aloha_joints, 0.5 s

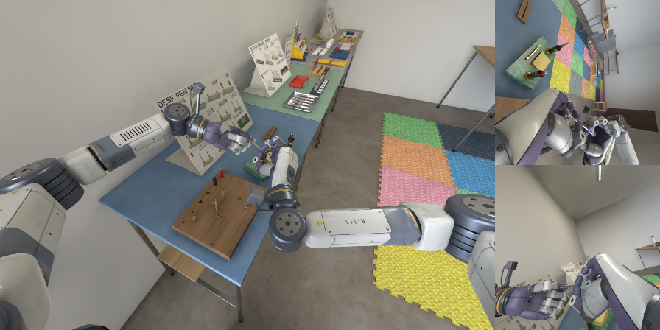R joints 73 22 -101 120 -32 -89 149, 538 65 1017, 72 66 -23, 65 -50 57, 0, tips 18 36 106, 19 52 107, 6 44 65, -10 40 58, -21 40 53. L joints 66 47 -67 82 145 -62 44, 557 95 1017, -52 -85 10, -66 48 58, 0, tips 18 -35 106, 19 -53 109, 7 -44 67, -10 -42 59, -22 -40 54. Torso joints 632. Head 12 44. Camera 131 17 1348, 71 15 -69, 20 -98 0
[1.155, 0.821, -1.178, 1.423, 2.525, -1.081, 0.766, 0.00, 0.018, -0.035, 0.106, 0.019, -0.053, 0.109, 0.007, -0.044, 0.067, -0.010, -0.042, 0.059, -0.022, -0.040, 0.054, 1.273, 0.380, -1.760, 2.098, -0.556, -1.559, 2.605, 0.00, 0.018, 0.036, 0.106, 0.019, 0.052, 0.107, 0.006, 0.044, 0.065, -0.010, 0.040, 0.058, -0.021, 0.040, 0.053, 0.632, 0.206, 0.763]

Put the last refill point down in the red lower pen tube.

[1.155, 0.821, -1.178, 1.423, 2.525, -1.082, 0.766, 0.10, 0.018, -0.029, 0.106, 0.018, -0.066, 0.108, 0.007, -0.042, 0.072, -0.010, -0.041, 0.064, -0.022, -0.039, 0.058, 1.273, 0.380, -1.760, 2.098, -0.555, -1.558, 2.605, 0.00, 0.018, 0.040, 0.104, 0.020, 0.048, 0.105, 0.006, 0.044, 0.063, -0.010, 0.042, 0.056, -0.022, 0.042, 0.051, 0.632, 0.205, 0.763]
